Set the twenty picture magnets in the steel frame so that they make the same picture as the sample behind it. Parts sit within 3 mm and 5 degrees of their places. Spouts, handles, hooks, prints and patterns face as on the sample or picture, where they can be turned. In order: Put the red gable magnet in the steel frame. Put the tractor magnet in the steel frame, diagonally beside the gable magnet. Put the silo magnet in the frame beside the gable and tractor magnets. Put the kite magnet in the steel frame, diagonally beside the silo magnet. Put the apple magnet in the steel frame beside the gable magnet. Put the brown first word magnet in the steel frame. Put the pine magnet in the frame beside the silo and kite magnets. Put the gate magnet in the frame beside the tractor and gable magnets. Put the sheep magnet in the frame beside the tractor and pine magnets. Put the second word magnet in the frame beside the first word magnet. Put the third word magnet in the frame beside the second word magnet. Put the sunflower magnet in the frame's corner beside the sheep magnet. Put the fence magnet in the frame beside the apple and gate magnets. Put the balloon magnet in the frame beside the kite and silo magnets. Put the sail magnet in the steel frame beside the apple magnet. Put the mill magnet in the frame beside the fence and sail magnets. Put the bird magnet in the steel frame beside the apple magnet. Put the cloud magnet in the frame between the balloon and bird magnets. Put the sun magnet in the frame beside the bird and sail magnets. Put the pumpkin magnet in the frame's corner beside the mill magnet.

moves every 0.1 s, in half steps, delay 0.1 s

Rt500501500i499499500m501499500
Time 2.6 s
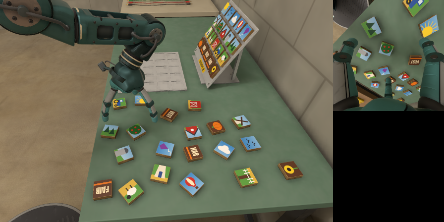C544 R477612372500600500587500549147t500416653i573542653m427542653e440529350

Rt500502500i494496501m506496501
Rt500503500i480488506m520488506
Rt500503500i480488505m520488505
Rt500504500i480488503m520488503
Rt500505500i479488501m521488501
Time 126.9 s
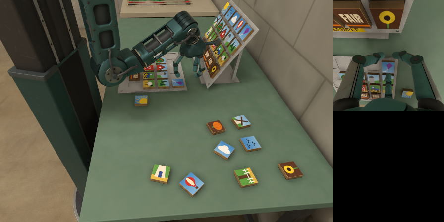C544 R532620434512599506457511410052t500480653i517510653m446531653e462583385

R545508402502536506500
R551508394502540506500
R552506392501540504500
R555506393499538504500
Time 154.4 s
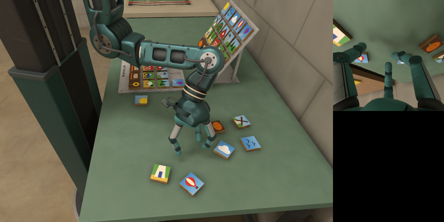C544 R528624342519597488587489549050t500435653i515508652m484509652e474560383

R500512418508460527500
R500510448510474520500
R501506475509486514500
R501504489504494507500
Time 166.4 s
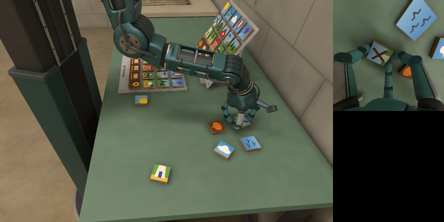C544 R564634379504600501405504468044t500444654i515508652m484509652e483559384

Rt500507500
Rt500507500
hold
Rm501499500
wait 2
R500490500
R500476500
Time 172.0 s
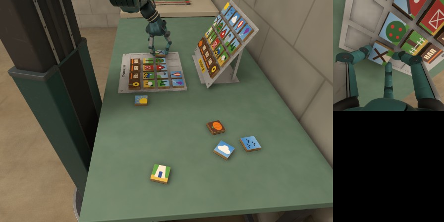C544 R491630494496600495400495493042t500448654i515509652m484509652e470546435

R500506500
R500504500
hold
Rt500503500
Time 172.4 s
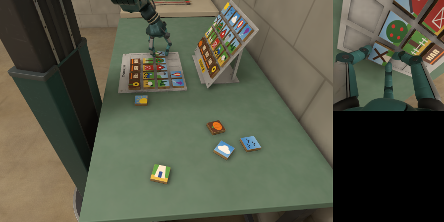C544 R491631495496600495400496493042t500448654i515509652m484509652e470545437

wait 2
Rt500494500
hold
Rt500494500
Rt500494500
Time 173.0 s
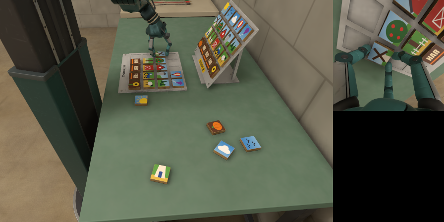C544 R491631494496600495400496493044t500444654i515509652m484509652e470545437

Rt500494500
Rt500494500
Rt500494499
Rt500494499
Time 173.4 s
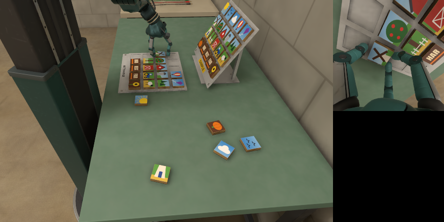C544 R491631495496600495400496493049t500437654i515509652m484509652e470545437

hold
hold
R498492501
R494486500
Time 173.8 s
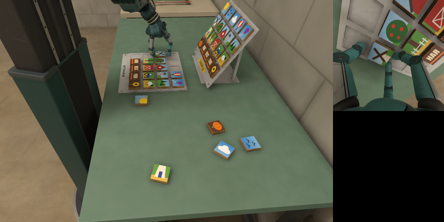C544 R491631495496600495400495493052t500431653i515509652m484509652e470545436

R496482499
R500482500t500502500
R500488500t500503500
R500496500
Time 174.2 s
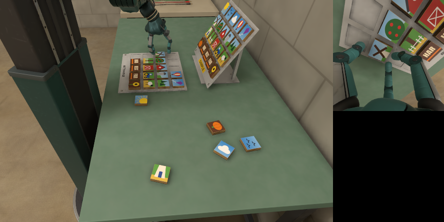C544 R490628495496600495400496493052t500432653i515508652m485509652e470546435

Rt500502500
R500500500
R500496500
R500492500
R501486496
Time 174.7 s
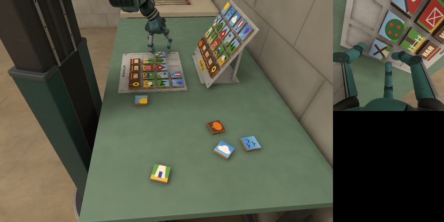C544 R490627495496600495400495493050t500435653i515508652m485509652e470546434

R501480491
R504482472
R505486448
R513492421500504500500
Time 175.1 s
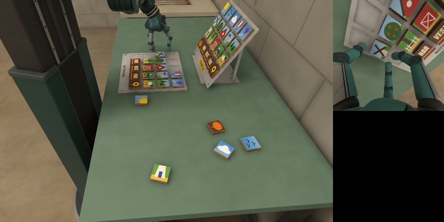C544 R491623490496600495400496493050t500435653i515508652m485509652e470552425

R522496397502508499500
R529500384501510497500
R536500380499514498500
R541500383499520498500
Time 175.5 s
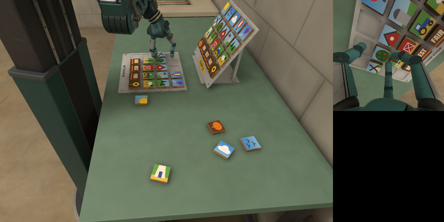C544 R496622468497600497400497499050t500435653i515508652m485509652e469559402

R543502382499524498500
R544502384499528498500
R546500385499534498500
R546500385497538497500
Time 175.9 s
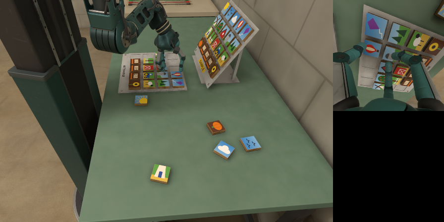C544 R506622442497600498402497519050t500435653i515508652m485509652e464561384

R544500384497542497500
R541500383499546496500
R539502381499550496500
R534502381497554497500
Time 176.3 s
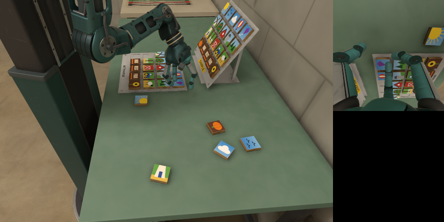C544 R514622419497600498411498546050t500435653i515508652m485509652e458560377

R528500380497556497500
R520500376497556497500
R512500375499556496500
R501500376499556498500
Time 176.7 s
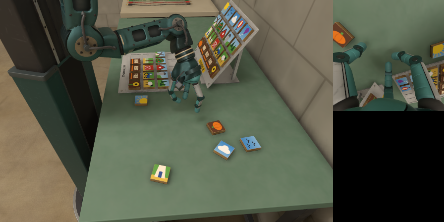C544 R520622392498600499438499578050t500435653i515508652m485509652e450559380

R491502375497556499500
R479502377497554499500
R467502378497554499500
R456506384497552499500
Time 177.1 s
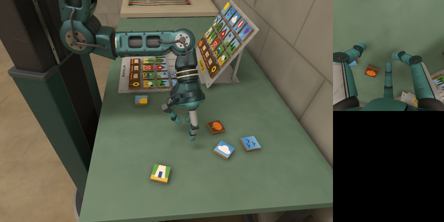C544 R518622365499600501475499597050t500435653i515508652m485509652e448559389

R448512393497550499500
R449516409498542501500
R455518430498532501500
R471516454496520501500
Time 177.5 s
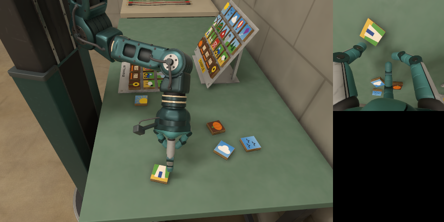C544 R507624343500600501512499599050t500435653i515508652m485509652e453560395

R486512475496510501500
R495506491498504501500
hold
hold
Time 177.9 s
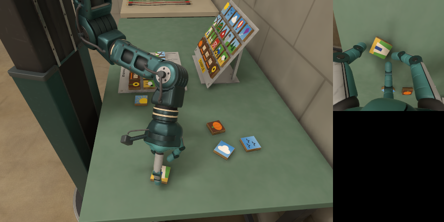C544 R502627336500600500522500598050t500435653i515508652m485509652e456560395

R500516500
R497528499
R497528499
R500522500
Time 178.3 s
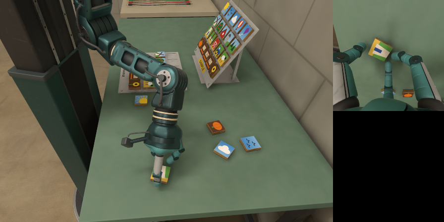C544 R502630336500600500522500598050t500435653i515508652m485509652e456560395

R501512502
hold
R500500500
hold
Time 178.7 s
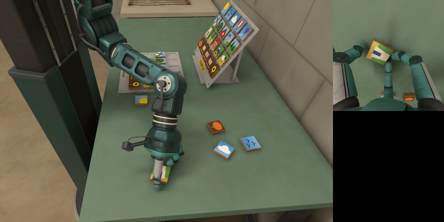C544 R502633336500600500522500598050t500435653i515508652m485509652e457560395

Rt500507501
hold
Rt500507501
Rt500507500
Rt500507500
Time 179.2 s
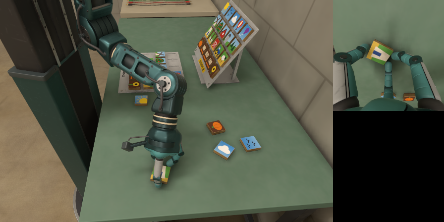C544 R502633336500600500522500598045t500442654i515508652m485509652e457560395

Rt500507500
Rt500507500
Rt500507500
Rt500508500
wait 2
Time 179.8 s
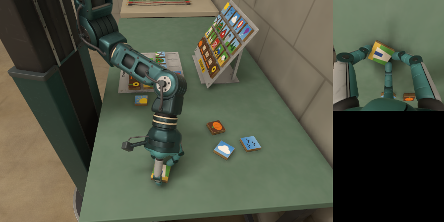C544 R502633336500600500522500598041t500448654i515509652m484509652e457560395

R500492500t500508499
R500484500497502499500i499499499
R502476506
R506470513497502497500
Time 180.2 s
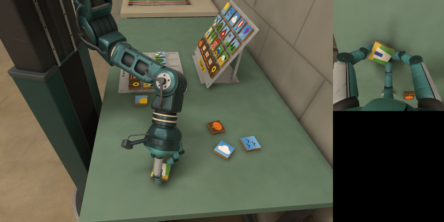C544 R502631336501600499523501597041t500448654i515509652m484509652e456560395

R514470531496506495500
R525476553496512495500
R533486580497514490500
R537494599498516488500
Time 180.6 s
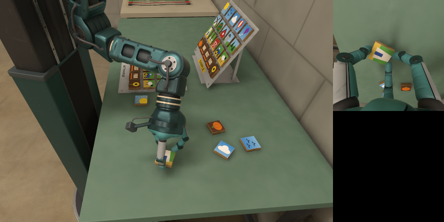C544 R506625345504600496529503596041t500448654i515509652m484509652e452559395

R534496611500514485500
R530496616503512482500
R523498621507510481500
R515498623511506480500
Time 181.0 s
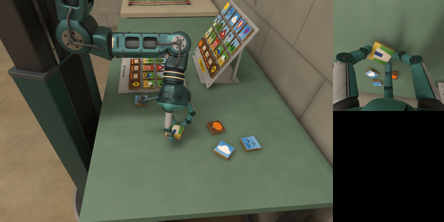C544 R514624370516599494538500592041t500449654i515509652m484509652e446559387

R507496624515504481500
R500496621519504481500
R494496621524506482500
R488496623527508487500
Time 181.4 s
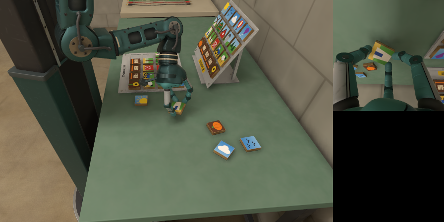C544 R515623400532595504541482589041t500449654i515509652m484509652e450559375

R482496623531510491500
R477496622534512496500
R472496620534516502500
R470498620532520509500
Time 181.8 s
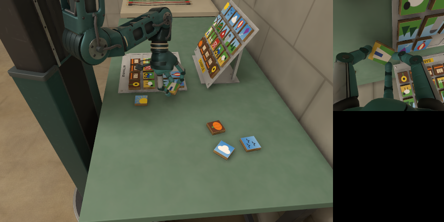C544 R510621426538590521548461578041t500449654i515509652m484509652e457560375

R468500619528524516500
R466500619522528523500
R462502621513532527500
R460504621507536529500
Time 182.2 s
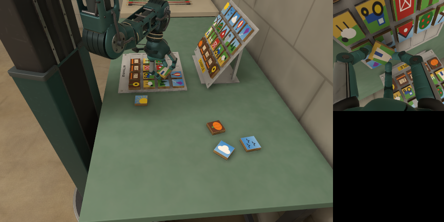C544 R502622452530591527569459560041t500449654i515509652m484509652e467561388

R460506619500542527500
R460506619493546525500
R460508619492550521500
R460510613491550518500
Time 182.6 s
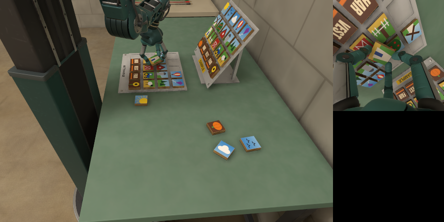C544 R492624477522597515591475533041t500449654i515509652m484509652e475556413

R466512594488544514500
R476510572486534510500
R487508546487522506500
R494506523489512504500
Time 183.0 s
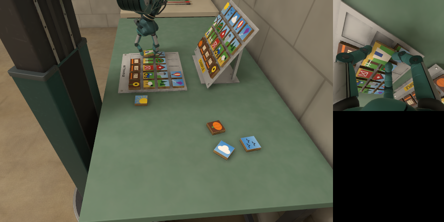C544 R487626492517599500598483512041t500449654i515509652m484509652e478548431

R499502509
hold
hold
R499508498501500502500
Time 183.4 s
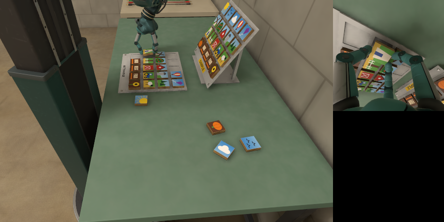C544 R486627494516599496598484509041t500449654i515509652m484509652e479542439

R499516498499502504500
R502514499499502504500
R503510501
R500506500
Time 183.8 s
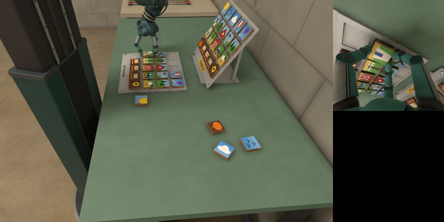C544 R486629494514599495599487508041t500449654i515509652m484509652e480540441

R500502500
hold
hold
Rt500494500
hold
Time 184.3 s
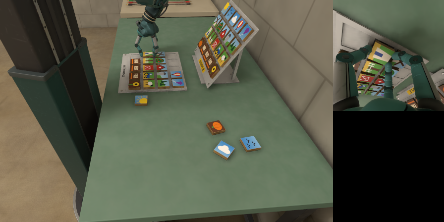C544 R486630494513599496599487508041t500449654i515509652m484509652e481539442

Rt500494500
Rt500494500
Rt500494500
Rt500494499
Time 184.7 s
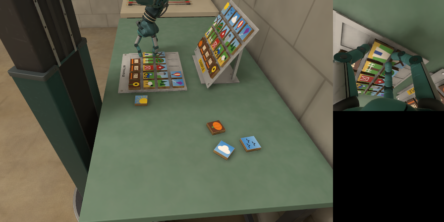C544 R486630494513599495599487508045t500442654i514508651m485509652e481539442

Rt500494499
Rt500494499
Rt500498500
hold
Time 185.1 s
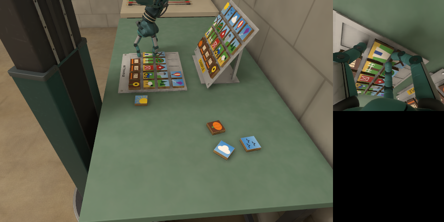C544 R486630494514599495599487508050t500434653i514508651m485509652e481539442

Rt500502500
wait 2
R503494501504500499500
R504488501508500498500
R506482494510498499500
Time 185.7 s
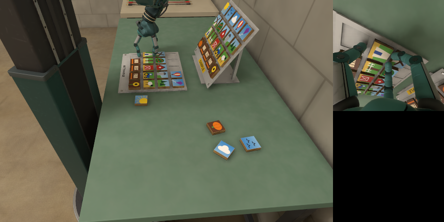C544 R486630494514599497599486508049t500435653i514508651m485509652e480541440

R508476485514494498500
R517476467515486495500
R527480446513476494500
R543488424512466490500
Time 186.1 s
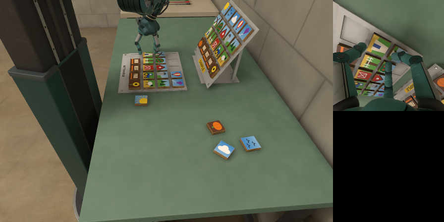C544 R489625491516598507598483512049t500435653i514508651m485509652e478550427

R559494406510458484500
R566494396508456479500
R567494391505458475500
R567496391502462472500
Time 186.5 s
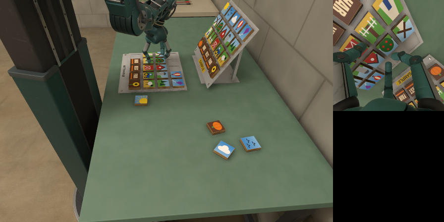C544 R503622469523595522586469541049t500435653i514508651m485509652e474559402

R567496393499466469500
R567496393491470469500
R570498395483472472500
R571502396475474479500
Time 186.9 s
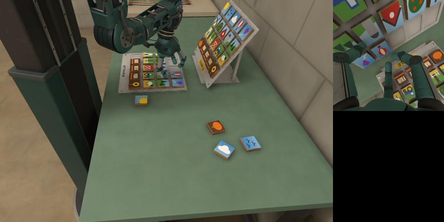C544 R518621445536589527565455561049t500435653i514508651m485509652e467561388

R571504396469476487500
R572504396465476496500
R572506396463476503500
R572508396463474509500
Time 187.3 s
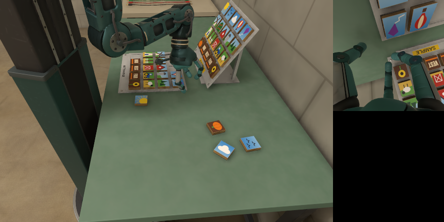C544 R531621425539591517550464579049t500435653i514508651m485509652e467561388

R574508395467472514500
R574506395470468518500
R574506395474466518500
R576506393479462519500
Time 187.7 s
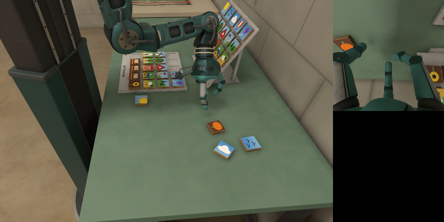C544 R546623402527596502533489594049t500435653i514508651m485509652e476560391

R574508393483458520500
R571510396487456519500
R570510401491454518500
R558510417495460516500
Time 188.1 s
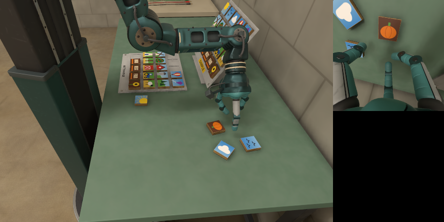C544 R563625376511599497499503600049t500435653i514508651m485509652e494556389

R545510436496468514500
R527510460499480509500
R515506481500490506500
hold
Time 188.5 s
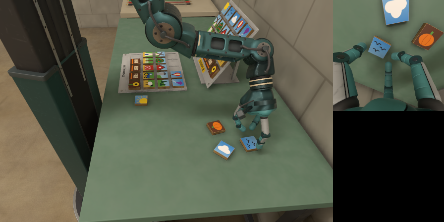C544 R571627364502600497479504598049t500435653i514508651m485509652e502553386

R502500499
hold
hold
R497514499
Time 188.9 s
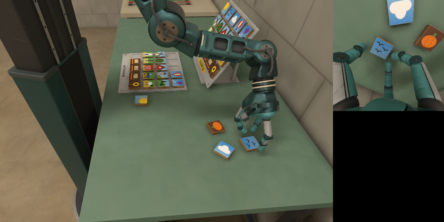C544 R572628364501600497478504597049t500435653i514508651m485509652e504552385

R494528500500502500500
R496528499
R498522501
R500512500
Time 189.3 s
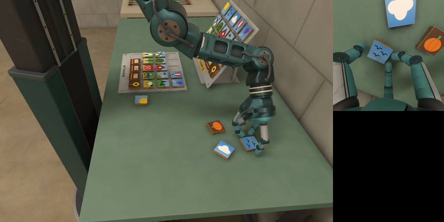C544 R571633363501600497479504598049t500435653i514508651m485509652e505551385

R500504500
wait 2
Rt500507501
hold
Rt500507500
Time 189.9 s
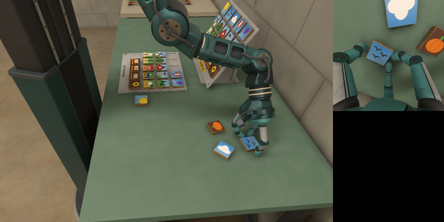C544 R571634363501600497479504598048t500436653i514508651m485509652e506551385

Rt500507500
Rt500507500
Rt500507500
Rt500507500
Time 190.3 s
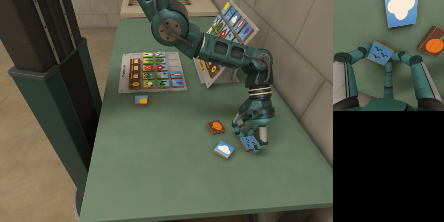C544 R571634363501600497479504598042t500446654i514508651m485509652e506551385

Rt500507500
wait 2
R500492500499500498500
R500482500498500494500
R497470503499504490500
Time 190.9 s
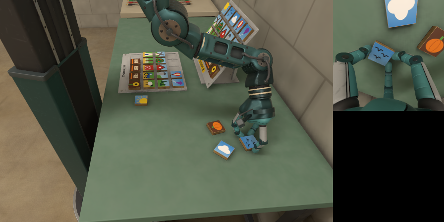C544 R571633363501600496479504598041t500448654i515508651m485509652e505551385

R493462511498508488500
R485466526500522487500
R476474543503540484500
R466484565507558481500
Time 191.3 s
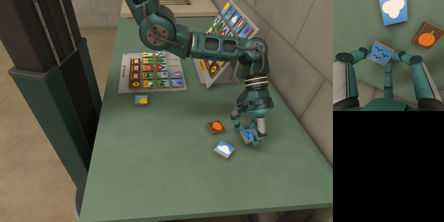C544 R569626366510599495488506599041t500448654i515508651m485509652e497555387

R460490579512570479500
R456492587520576477500
R452494588526576477500
R450494589531574478500
